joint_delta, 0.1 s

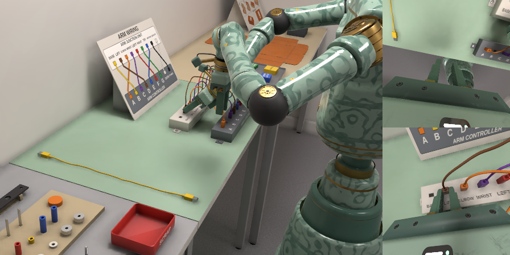R joints 85 -6 -120 69 56 -72 -54, 586 53 56, 71 0 -70, 1 -100 1, 15. L joints 58 53 -50 121 126 -136 -71, 407 258 180, -1 0 -100, -1 -100 0, 27. Torso joints 330. Base. Camera 76 1441 729, 30 -84 -45, -93 -37 7

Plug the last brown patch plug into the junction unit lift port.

R499499500498500502498515 L500500500499500500500500 B500500500
